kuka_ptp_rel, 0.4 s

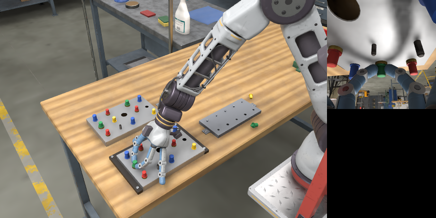R joints -43 26 122 -104 -20 -19, 640 445 33, 7 53 -85, -99 14 0, 126, tips 18 -98 131, 18 99 132, -18 12 147, -18 -13 147. Torso joints 383. Camera 73 761 757, 64 -46 -62, -59 -80 -2

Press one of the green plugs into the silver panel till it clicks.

PTP_REL {A1 0.01, A2 -0.59, A3 -0.12, A4 -1.79, A5 -0.20, A6 1.90}
